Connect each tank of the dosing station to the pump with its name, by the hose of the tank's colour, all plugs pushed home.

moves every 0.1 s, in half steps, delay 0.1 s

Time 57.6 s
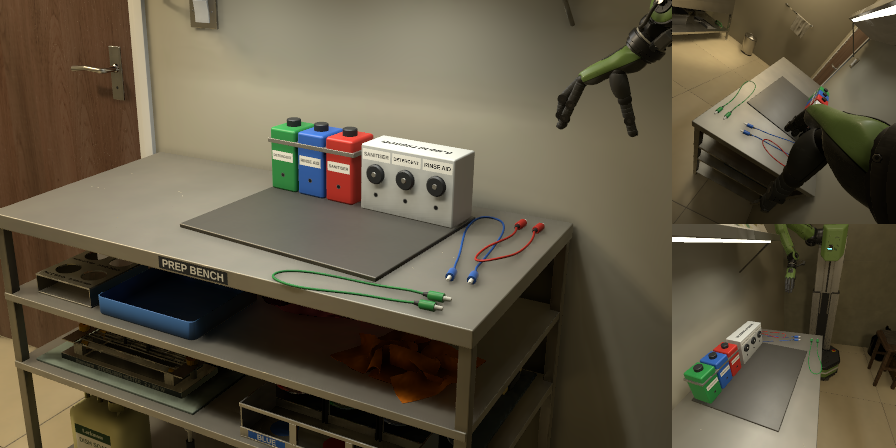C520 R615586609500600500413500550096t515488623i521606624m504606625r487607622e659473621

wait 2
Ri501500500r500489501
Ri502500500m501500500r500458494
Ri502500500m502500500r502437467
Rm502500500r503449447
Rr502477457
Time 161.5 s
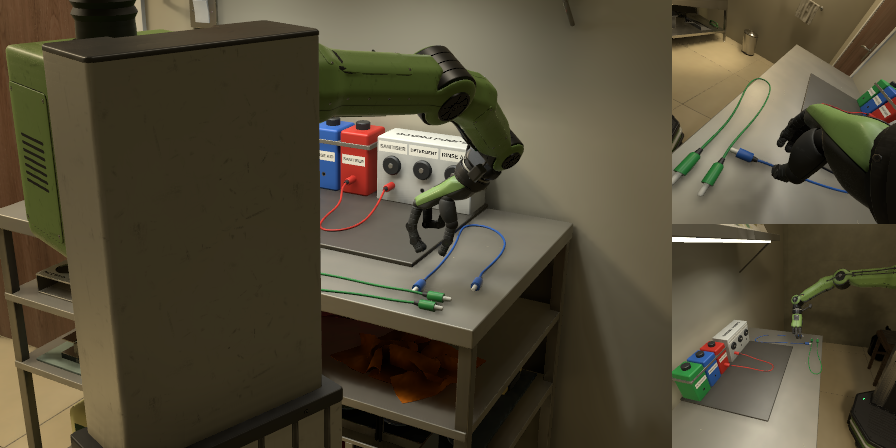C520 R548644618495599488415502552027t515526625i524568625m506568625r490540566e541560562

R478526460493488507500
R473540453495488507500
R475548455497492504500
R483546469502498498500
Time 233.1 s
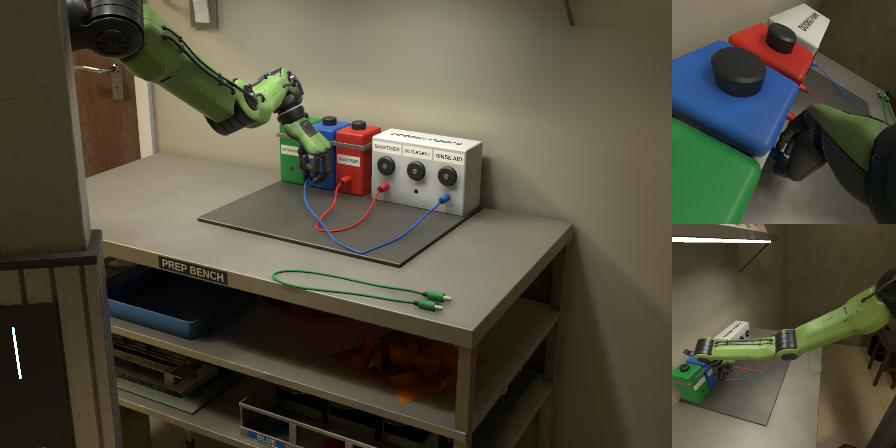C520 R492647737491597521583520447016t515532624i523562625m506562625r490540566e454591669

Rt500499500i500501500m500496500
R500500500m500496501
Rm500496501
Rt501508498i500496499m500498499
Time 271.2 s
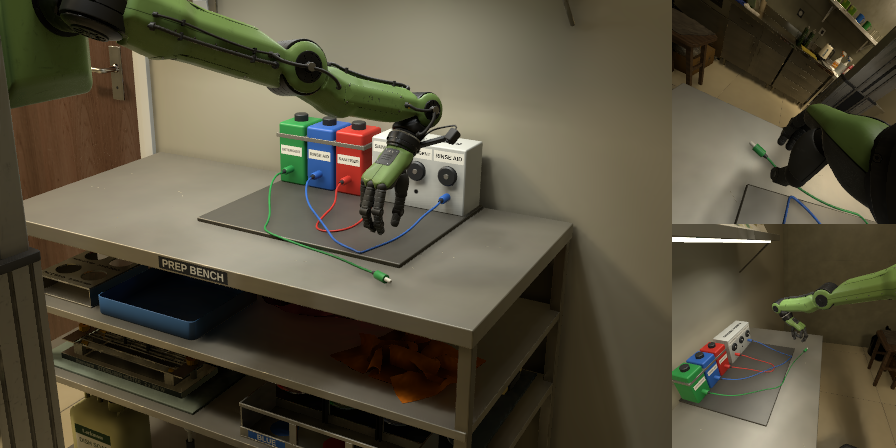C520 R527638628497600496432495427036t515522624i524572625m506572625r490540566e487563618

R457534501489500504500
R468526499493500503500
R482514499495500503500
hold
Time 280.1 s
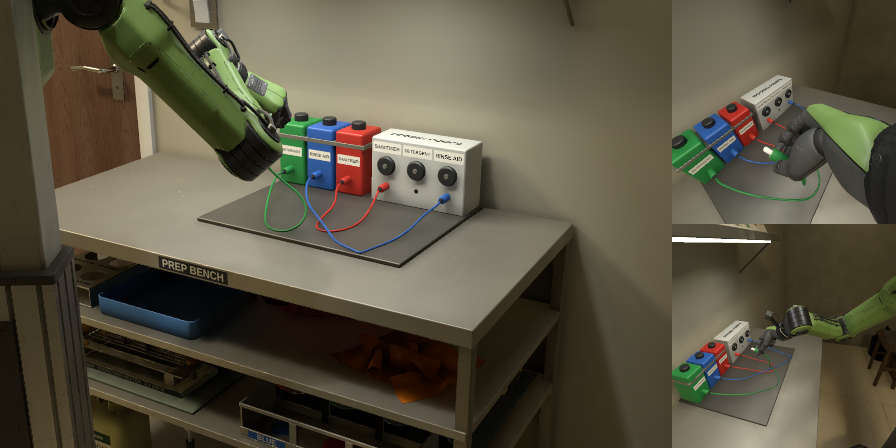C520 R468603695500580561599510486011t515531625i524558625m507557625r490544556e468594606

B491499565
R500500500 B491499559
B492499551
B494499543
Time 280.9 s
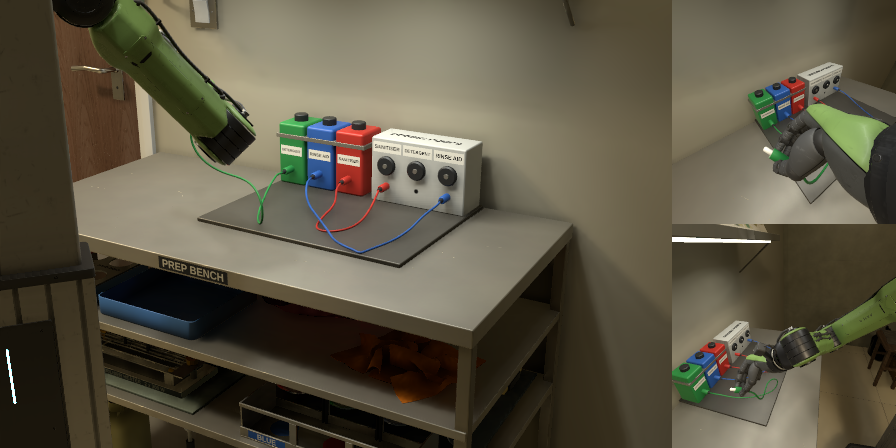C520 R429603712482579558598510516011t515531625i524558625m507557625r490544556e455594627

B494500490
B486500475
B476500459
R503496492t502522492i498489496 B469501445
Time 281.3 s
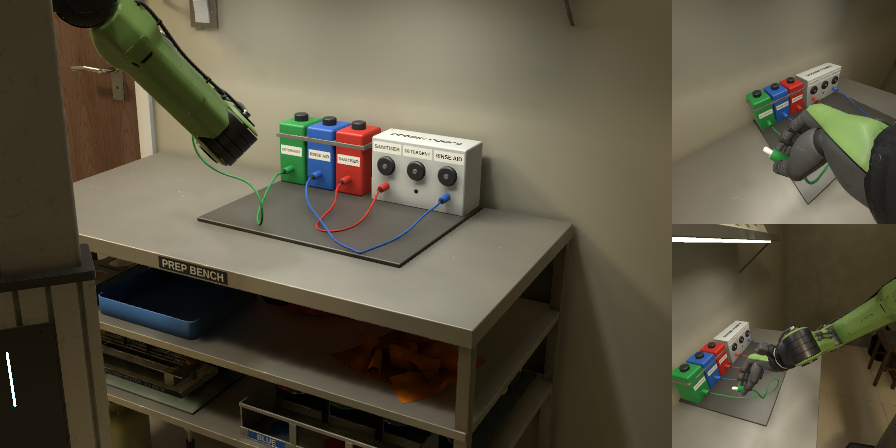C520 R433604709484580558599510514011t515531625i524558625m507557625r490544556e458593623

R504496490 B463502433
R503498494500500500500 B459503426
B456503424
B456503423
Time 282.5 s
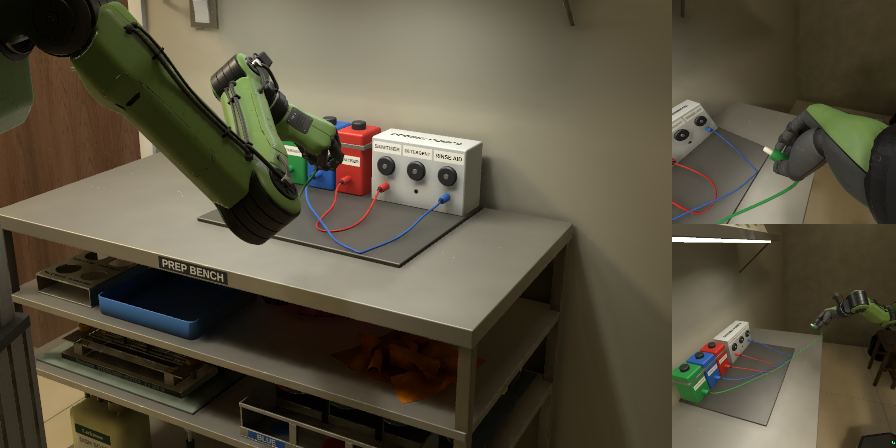C520 R499603616515579559593510464011t515531624i524558625m507557625r490544556e479593531

B520501510
B534501514
B545501517
B554502520
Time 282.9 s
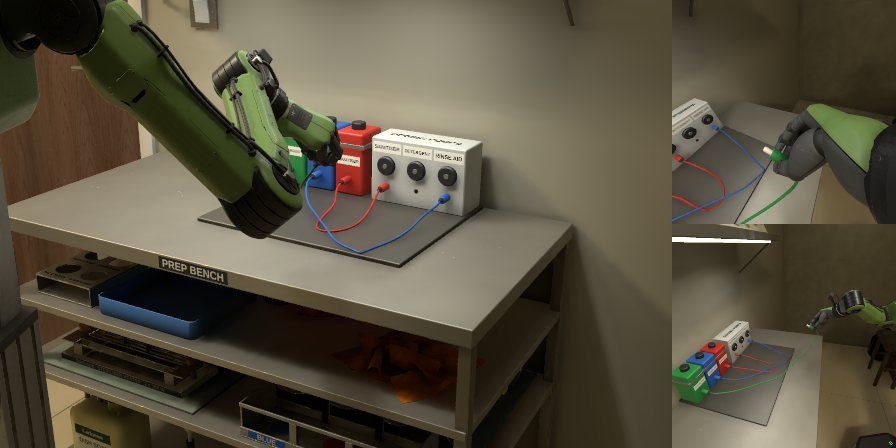C520 R498603626513579559593510466011t515531624i524558625m507557625r490544556e479593541

R499502506 B561502524
B564502524
B565502524
B562502524
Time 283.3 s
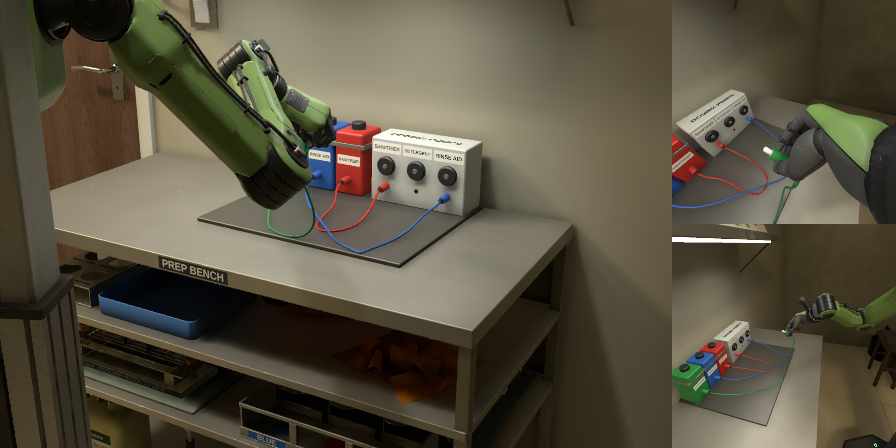C520 R494603660509580560596510472011t515531624i524558625m507557625r490544556e481594573

B557501522
B549501518
R501498494 B539501515
B526501511
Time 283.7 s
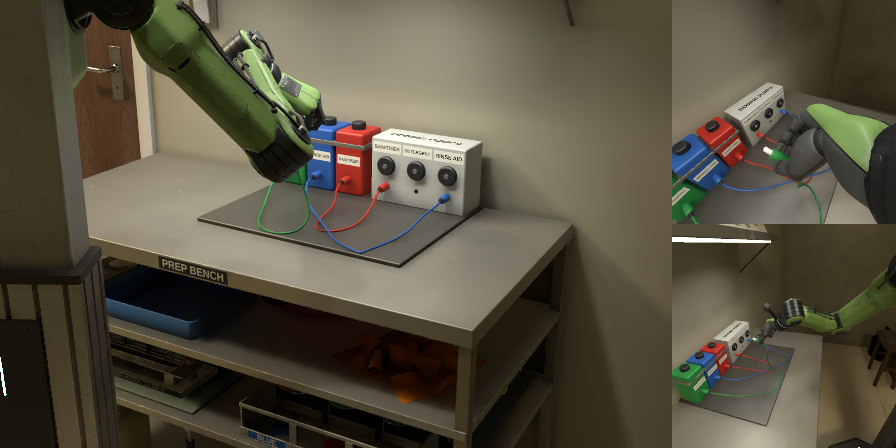C520 R488604692505580560597510479011t515531624i524558625m507557625r490544556e481594604

B513500504
hold
hold
R498498498
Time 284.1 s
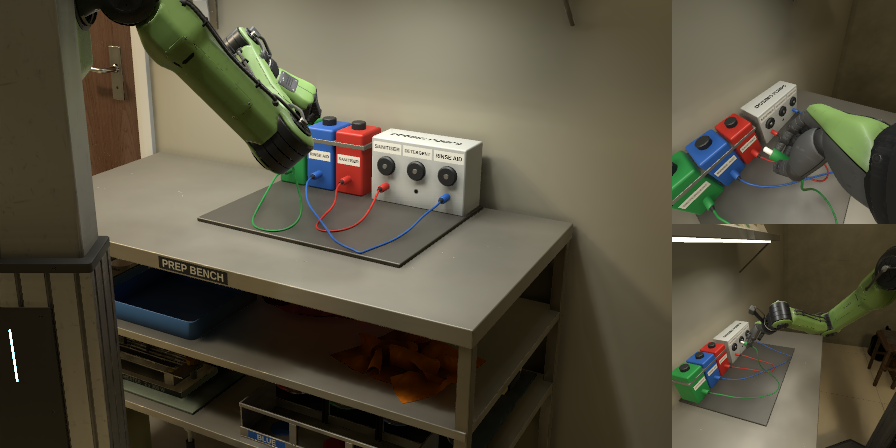C520 R487604701504580560598510480011t515531624i524558625m507557625r490544556e481593612

hold
hold
hold
hold
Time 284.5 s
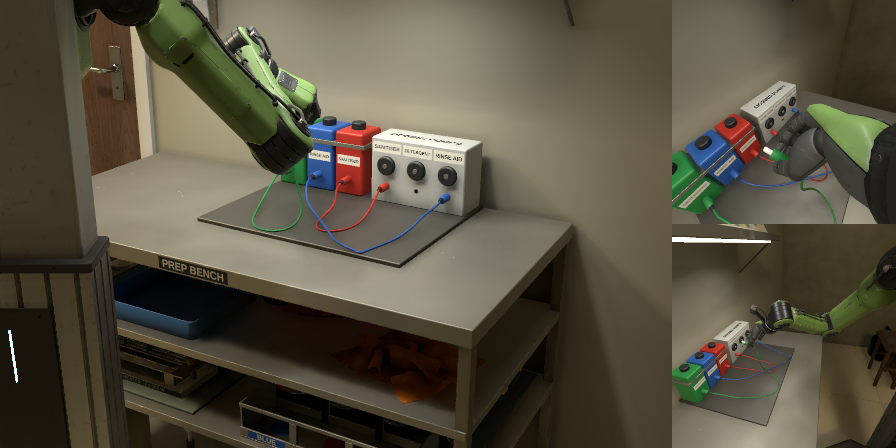C520 R487603701504580560598510480011t515531624i524558625m507557625r490544556e481593612

hold
hold
hold
R500504500
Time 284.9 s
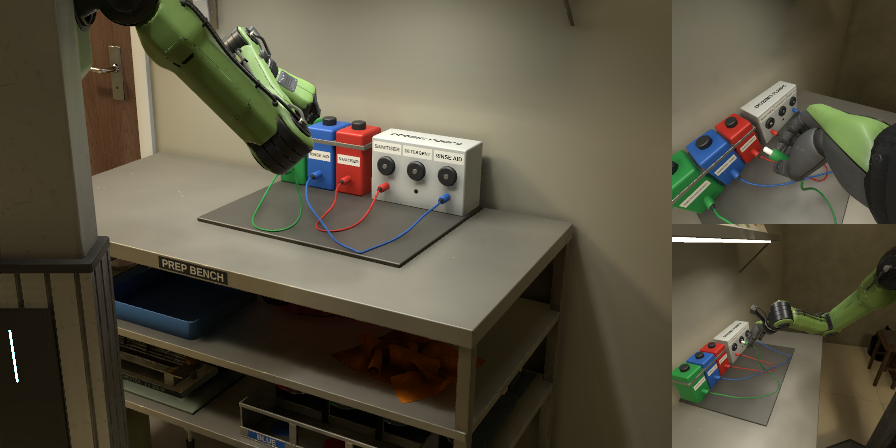C520 R486603701504580560598510481011t515531624i524558625m507557625r490544556e481593613

R500512500e500514500
R500526500e500528502
R498538500e500540502
R498546500e500544498
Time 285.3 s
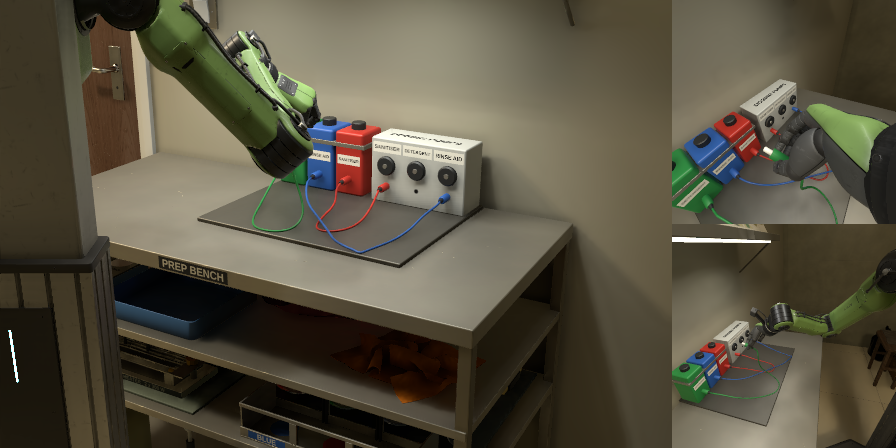C520 R486606700504580560598510481011t515531624i524558625m507557625r490544556e481596612

R498554500e499546496
R500556500e499548496
R500550500e498546498
R498548502e500546500
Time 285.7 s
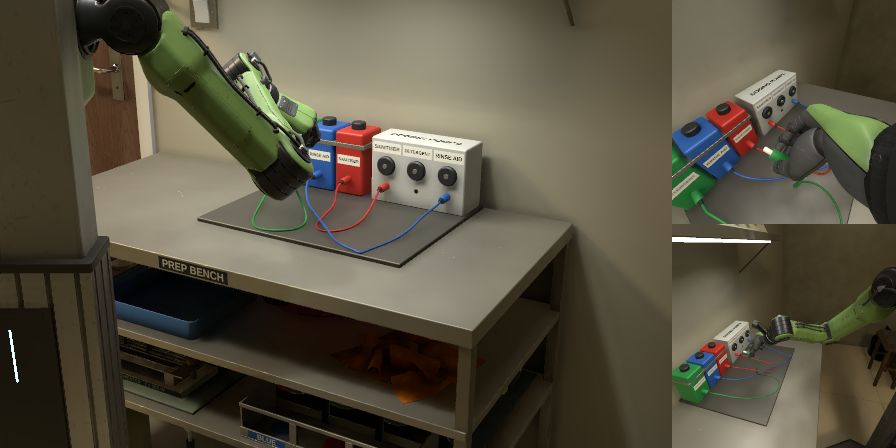C520 R486617700503580560598510481011t515531624i524558625m507557625r490544556e481606612

R498544502e500546502
R498546502e498546500
R500546500e500546500
R500548500e500546500
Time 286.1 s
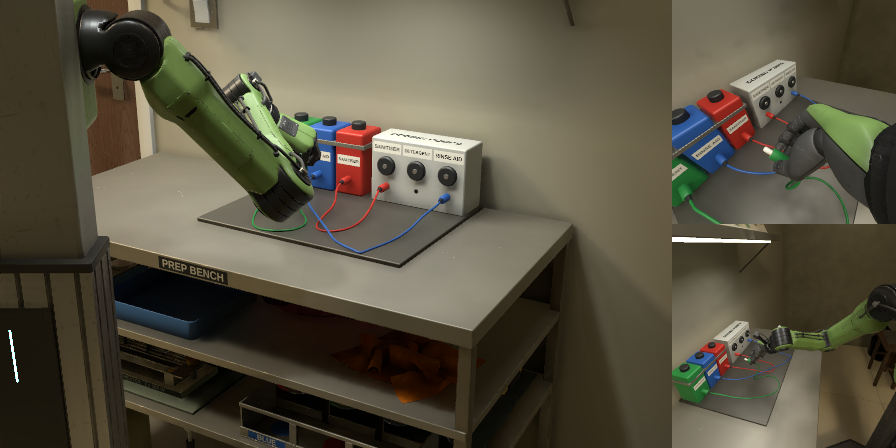C520 R486627701503580560598510481011t515531624i524558625m507557625r490544556e481616612

R500546500e500546500
R498544502e500546502
R498546502e500546500
R498548500e500546500
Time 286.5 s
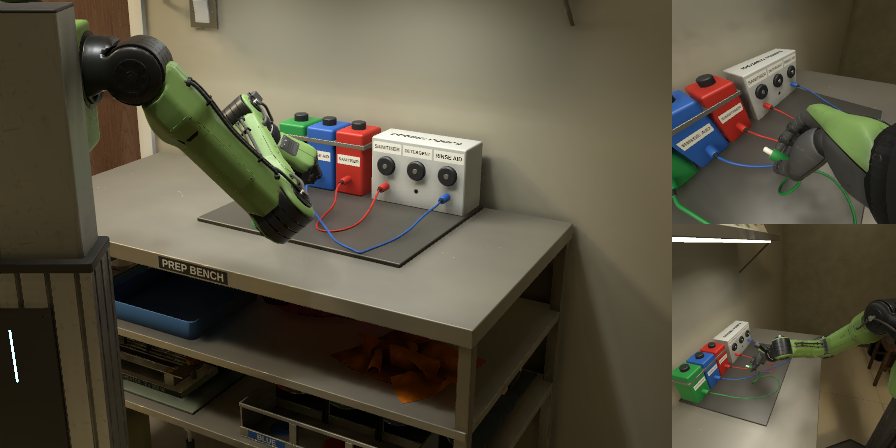C520 R486637700503580560598510481011t515531624i524558625m507557625r490544556e481626612

R500544500e500544500
R500532500e501542506
R500518500e501528506
R498508500
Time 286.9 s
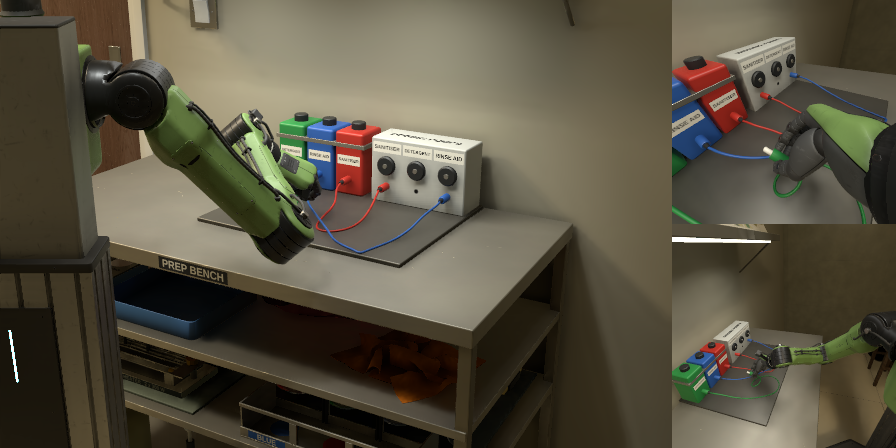C520 R486646701504580560598510481011t515532624i524558625m507557625r490544556e481636612

hold
hold
hold
R504500501
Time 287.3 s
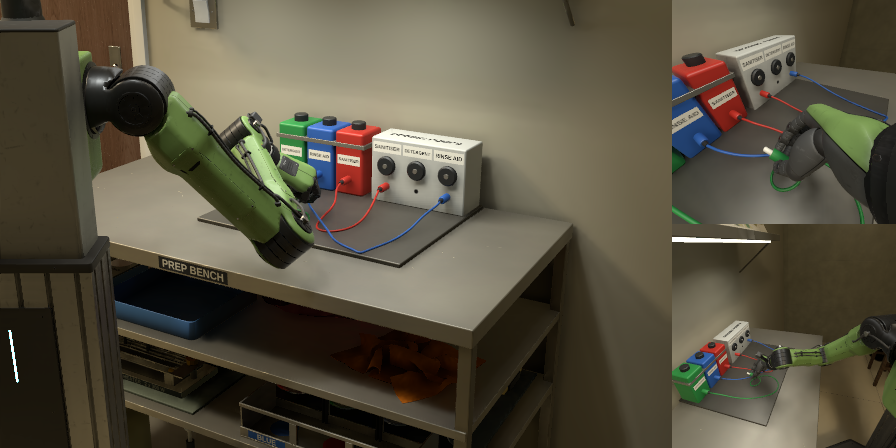C520 R486647700504580560598510481011t515532624i524558625m507557625r490544556e481637613

R522490502497504495500
R544480503495510491500
R566472505494514487500
R581468503492518485500
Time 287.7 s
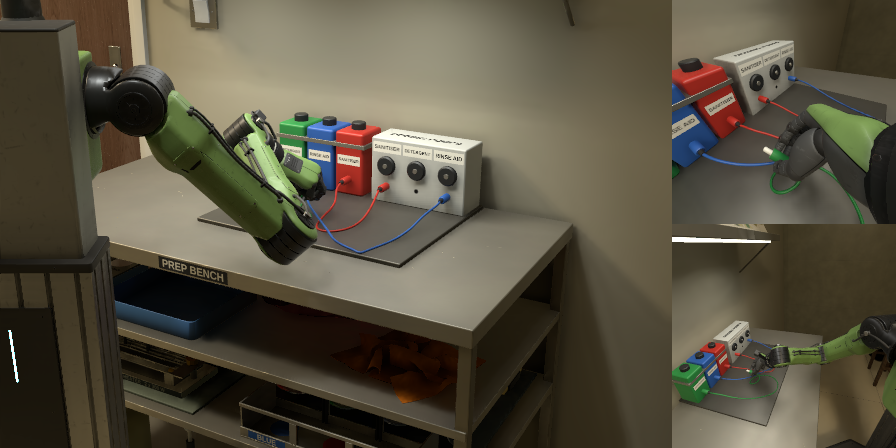C520 R491645701508580559597507477011t515532624i524558625m507557625r490544556e483635614

R589466500490520484500
R592468497488520486500
R594470493488520488500
R595476491488520488500
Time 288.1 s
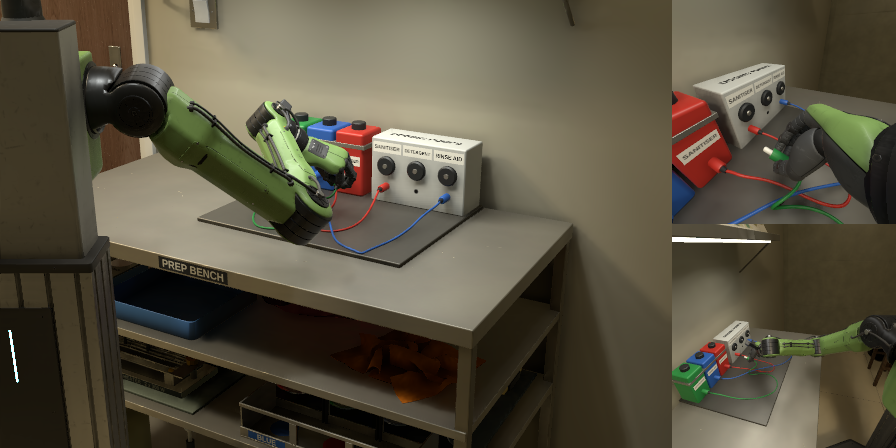C520 R509639701524583551593495464011t515532624i524558625m507557625r490544556e490627618

R597486487489520492500
R594500485489520494500
R581522485488516500500t503525491i497487496m499488494
R563542486489512504500t504528489i497486495m498487493
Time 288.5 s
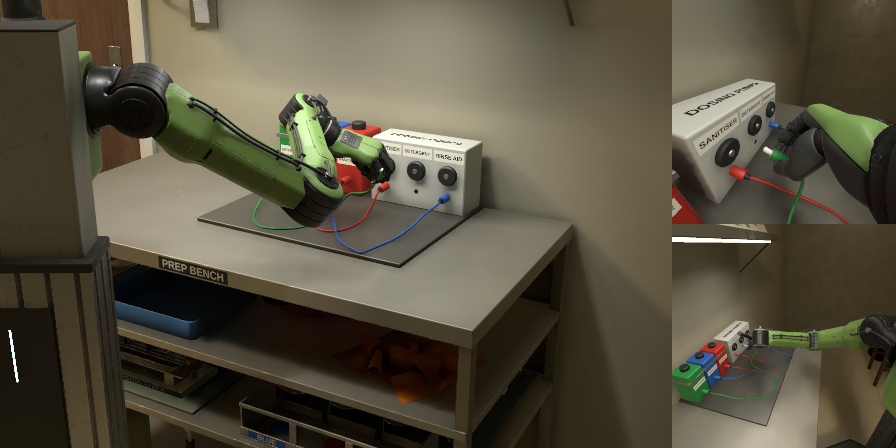C520 R530636699536585539587486452011t515532624i524558625m507557625r490544556e494620621

R542548489493508505500t504530487i497484494m498486492
R526540492495506505500
R513524496t503523491i498488495m500489494
Rt503521492i498489495m500490495
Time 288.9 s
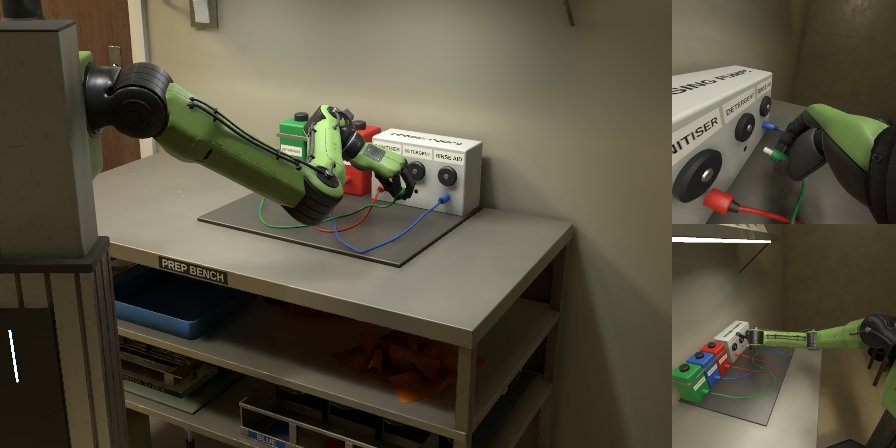C520 R540645696535588531584485447011t515532624i523558626m506557624r490544556e494621622

hold
R498498498i498489496
R500498498498500500500
R504500501493500503500
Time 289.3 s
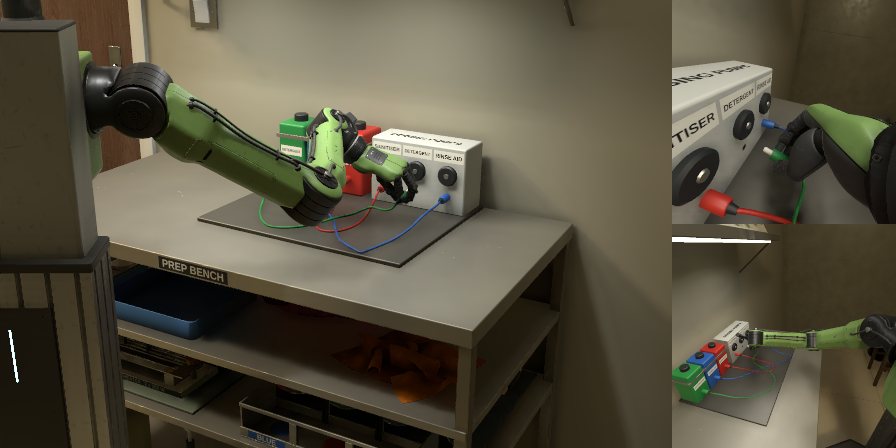C520 R541646696535589530583486447011t515531624i523558625m507557624r490544556e494621622

R506500503489500508500
R505502505482498513500
R507502507479496517500
R508502513480496521500
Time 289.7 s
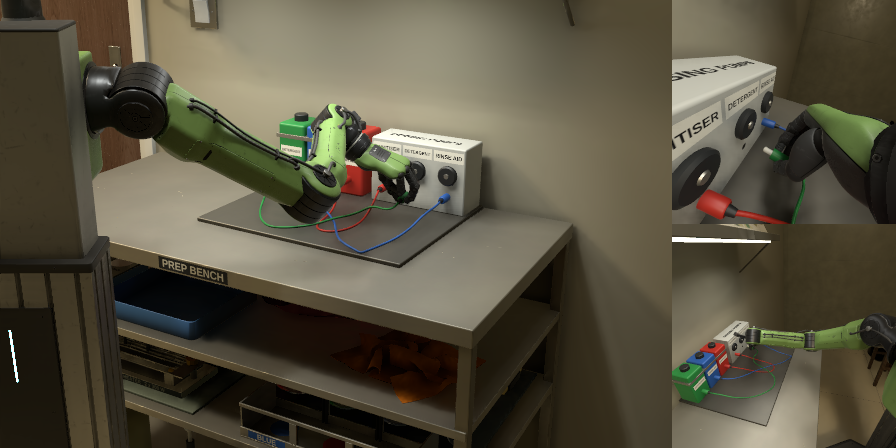C520 R542646696530593523584486448011t515531624i523558625m507557624r490544556e493620626

R511502520484496522500
R514500525493496517500
R516500525500498510500
R513498518503500507500
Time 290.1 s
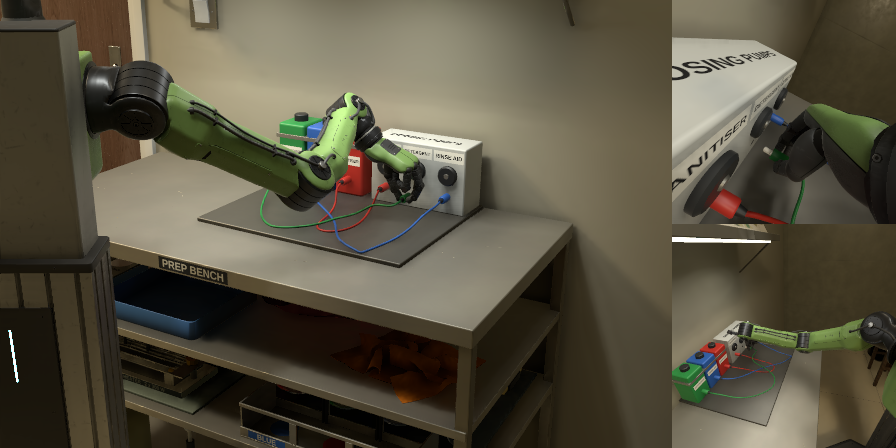C520 R544647700515598513588493452011t515531624i523558625m507557624r490544556e490618636

R510500514503500505500
R506500511504500503500t501522493
R506500511504500503500
R506498513504500503500
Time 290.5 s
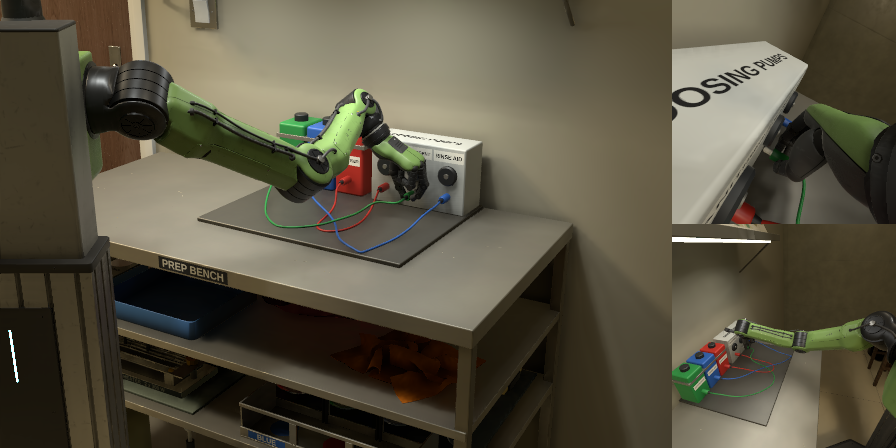C520 R546647703511598515588497452011t515531624i523558625m507557624r490544556e489616640

R506500511504500503500
R502500511t503523491
Rt504526490i498487495m499488494
R501500506t505529488i498486494m499487493
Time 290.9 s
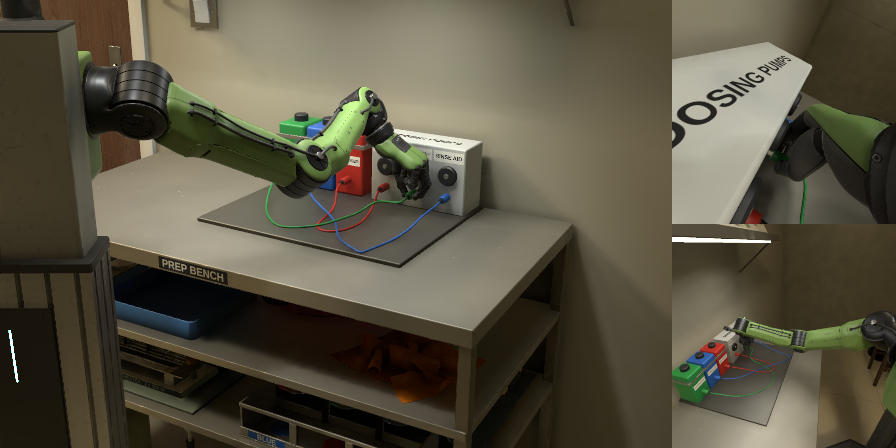C520 R547647704509598517588500452011t513531624i523558625m507557624r490544556e489615643

Rt505530488i498485494m499486493
R501500506502500500500
R501500506504506501500
R501502508508512501500
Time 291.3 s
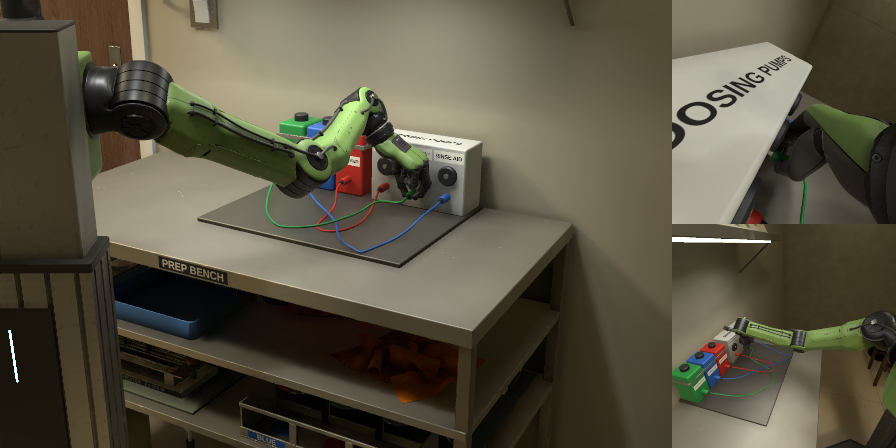C520 R547647704509598517587501452011t513532624i523558625m508557624r490544556e489615643

hold
R501500506504504501500
hold
hold
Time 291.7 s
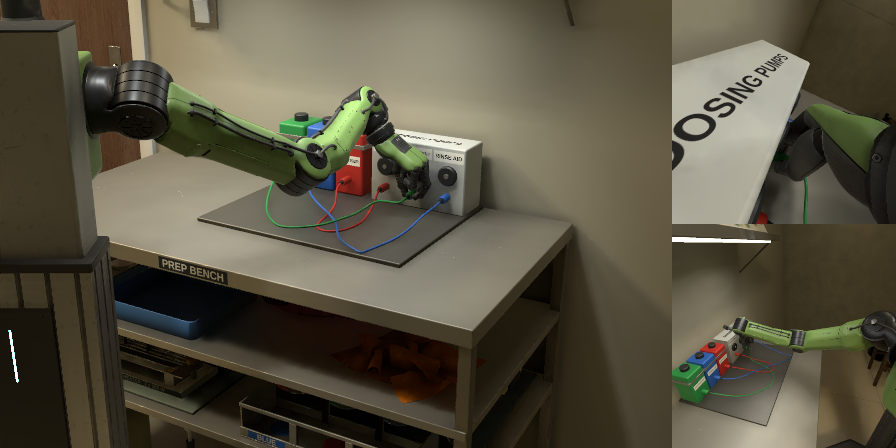C520 R547647705509598520584503446011t513532624i523558625m508557624r490544556e488614644

hold
R499500504t503516495i499492497m498493497
Rt500499500i500499500m500499500
Rt500498500i500501500m500501500
Rt500497500i500503500m501502500
R498500502500500500500t500497500i500504500m501504500
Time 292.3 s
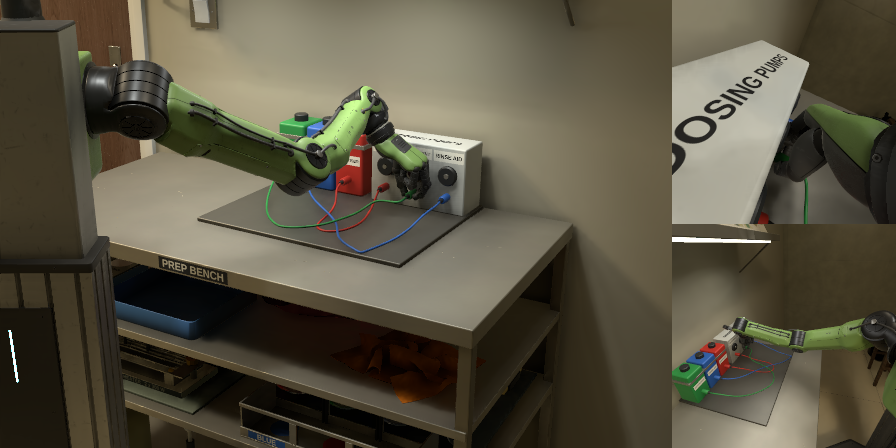C520 R547647705509598520584503446014t513530624i524559626m508559625r490544556e488614644

Rt501496500i500506500m500506500r500499502
R498500500t501499500m499507500r500499505
Rt502500500m498504500r500499505
R499500496495500503500t501501500m498501500r500499505
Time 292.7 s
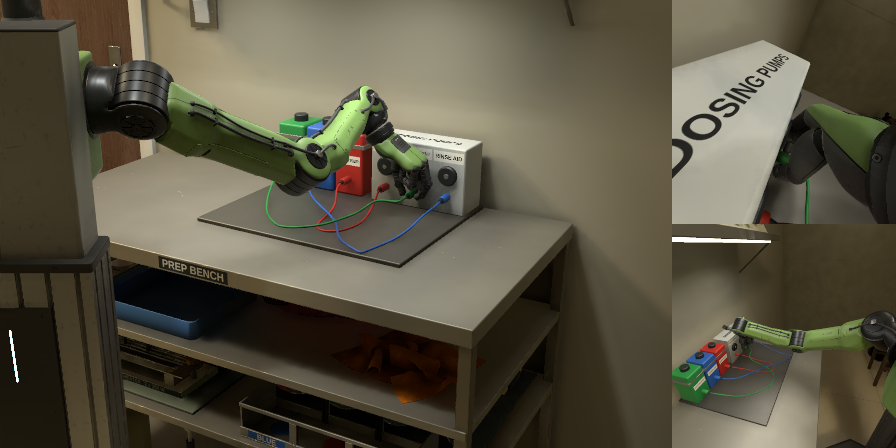C520 R547647706509598520584503446022t513526624i524564626m509564625r490543557e488614644

R495498493493500507500t501501500r500499505
R493498491490500509500r500499504
R493498491490500509500t500505500i500495500m500497500r500499504
Rt500505500i500494500m500496500r500499502
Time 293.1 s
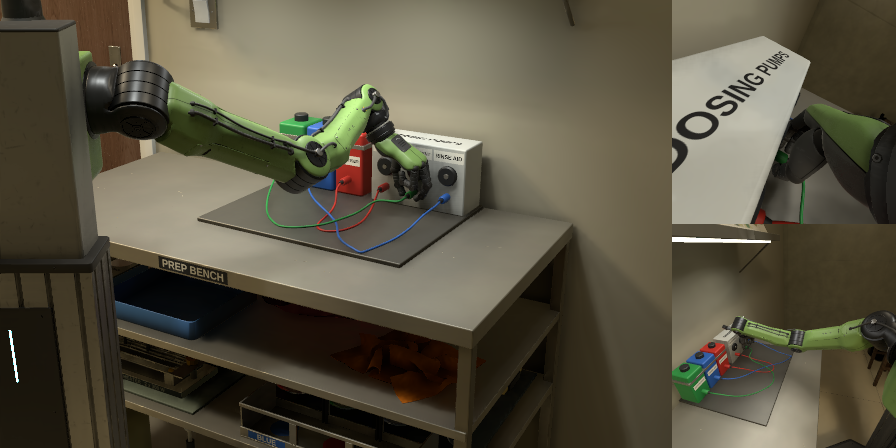C520 R546647704505599516584504446023t515527624i524566626m506566625r490541564e488613645

Rt500505500i500494500m500496501
Rt500505500i500494500m500496501
Rt500499500i500498500m500495500
Ri500499499m500494499
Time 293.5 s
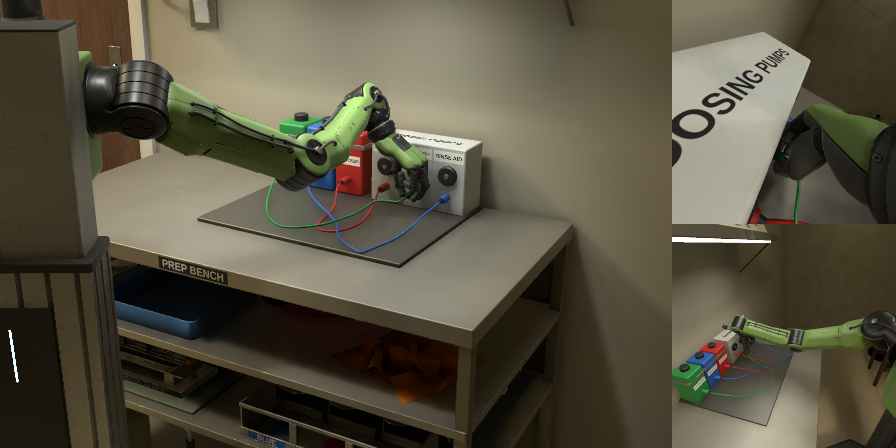C520 R545647703503599514584505446014t515532625i524561626m506562626r490540566e488612646

Rm500494500
Rm500495500
Rt500503499i499498499m500500499
Rt502519494i498491497m499494496r500500498
